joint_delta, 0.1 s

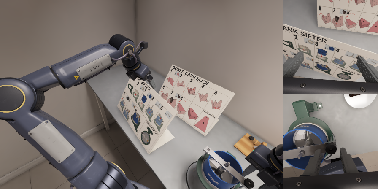R joints 30 6 54 113 156 -74 58, 341 -169 252, -1 0 -100, -42 -91 0, 38. L joints 94 22 111 95 137 -69 5, 460 329 358, 49 -9 -87, -17 -98 0, 110. Torso joints 581. Base. Head 35 42. Camera 40 49 722, 61 43 -67, 57 -82 0

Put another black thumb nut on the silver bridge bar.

R552498557491501488230500 L500500499501500502500500 T501 B500500500
